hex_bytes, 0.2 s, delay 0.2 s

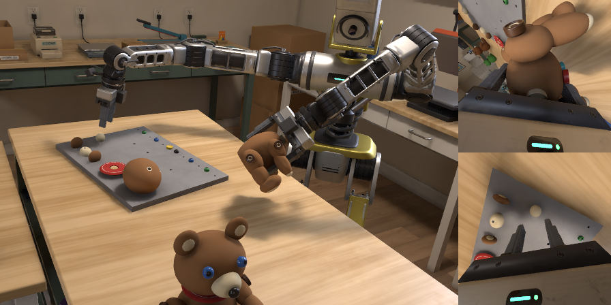R -347 534 1396, -19 98 5, 17 -2 98, 41. L 121 470 1085, -75 66 -7, 49 48 -72, 98. Base. Camera 625, 3 40 92, 100 -8 0

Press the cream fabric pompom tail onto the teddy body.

8097FF8568017FC818A07800800800800800800334800800800
